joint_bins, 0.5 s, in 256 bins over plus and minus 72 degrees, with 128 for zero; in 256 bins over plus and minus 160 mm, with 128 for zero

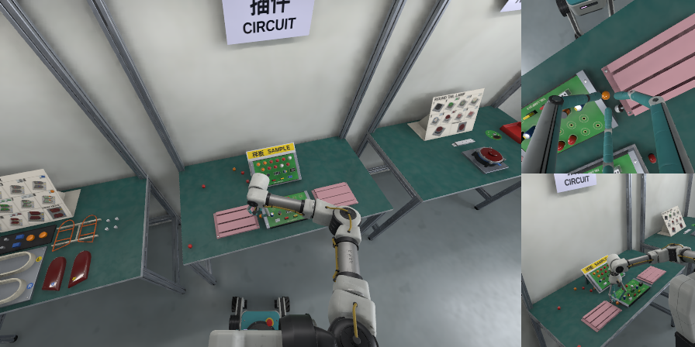R joints 74 21 -89 95 73 -87 30, 575 5 821, 0 0 -100, 71 71 0, 29, tips 0 -21 199, 18 10 199, -18 11 199. Torso joints 366. Base. Camera 77 -5 1881, 58 0 -81, 0 -100 0

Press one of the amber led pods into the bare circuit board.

128 128 128 128 128 128 128 42 128 128 128 128 128 128 128 128 128 128 128 128 128
